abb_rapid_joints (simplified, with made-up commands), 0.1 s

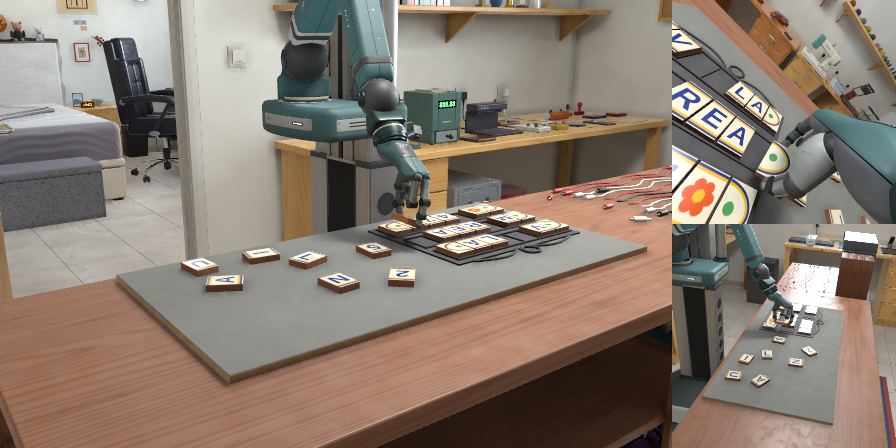R joints -74 42 109 -9 -6, 212 556 65, 7 1 -100, 20 98 2, 33, tips 15 13 124, 15 78 125, 7 44 63. Torso joints 690. Base. Camera 1032 1435 384, -57 -77 -27, -80 60 -1
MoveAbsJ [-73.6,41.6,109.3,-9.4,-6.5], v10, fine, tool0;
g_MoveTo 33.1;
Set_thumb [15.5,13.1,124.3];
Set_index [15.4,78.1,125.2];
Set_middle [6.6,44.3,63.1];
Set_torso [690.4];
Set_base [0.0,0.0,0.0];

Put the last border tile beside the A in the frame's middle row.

MoveAbsJ [-76.2,43.4,106.0,-7.4,-13.2], v200, fine, tool0;
g_MoveTo 17.6;
Set_thumb [17.2,34.6,120.4];
Set_index [17.3,58.7,121.5];
Set_middle [6.6,43.9,63.4];
